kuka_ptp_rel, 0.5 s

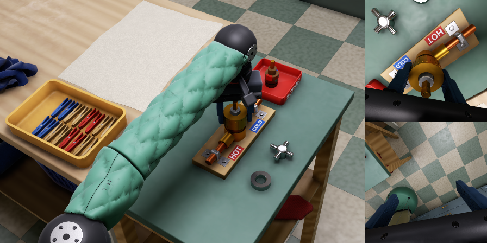R joints -14 123 23 94 122 -93 16, 674 -586 295, 0 0 -100, 0 -100 0, 110. L joints 96 25 -84 100 97 -97 -138, 735 -39 79, 0 0 -100, 57 82 0, 54. Torso joints 479. Base. Camera 125 490 943, 58 -36 -73, -60 -80 -8

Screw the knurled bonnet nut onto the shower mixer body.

R: PTP_REL {A1 -0.03, A2 -0.09, A3 -0.06, A4 0.13, A5 -0.08, A6 0.12, A7 0.05}
L: PTP_REL {A1 -0.84, A2 -0.08, A3 0.84, A4 0.06, A5 -0.71, A6 -0.63, A7 -20.28}
L: GRIP(44.4)
SET_torso({t1 1.8})
